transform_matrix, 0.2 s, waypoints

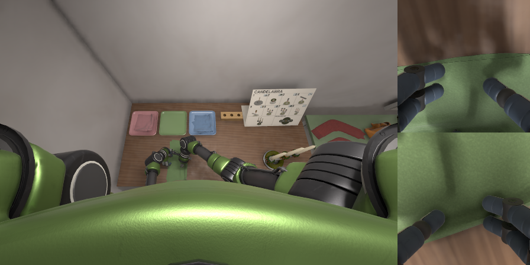R 284 103 31, 8 11 -99, 96 -27 5, 38, tips 0 -28 146, 12 27 146, -12 27 147. L 284 203 30, -7 -11 -99, 96 -27 -4, 39, tips 0 28 145, 12 -27 146, -12 -27 146. Base. Head 0 69. Camera 88 1 1051, 36 0 -93, 0 -100 0
right matrix: 0.262 0.962 0.078 0.284 0.957 -0.269 0.105 0.103 0.122 0.047 -0.991 0.031; gripper: 0.038; thumb: 0.000 -0.028 0.146; index: 0.012 0.027 0.146; middle: -0.012 0.027 0.147
left matrix: 0.259 0.963 -0.069 0.284 0.958 -0.265 -0.107 0.203 -0.121 -0.039 -0.992 0.030; gripper: 0.039; thumb: 0.000 0.028 0.145; index: 0.012 -0.027 0.146; middle: -0.012 -0.027 0.146
base: 0.000 0.000 0.000
head: -0.002 1.199

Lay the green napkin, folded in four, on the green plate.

right matrix: 0.262 0.962 0.078 0.284 0.957 -0.269 0.105 0.101 0.122 0.047 -0.991 0.030; index: 0.012 0.026 0.146
left matrix: 0.259 0.963 -0.069 0.284 0.958 -0.265 -0.106 0.202 -0.121 -0.039 -0.992 0.030; thumb: 0.000 0.029 0.145; middle: -0.012 -0.028 0.146
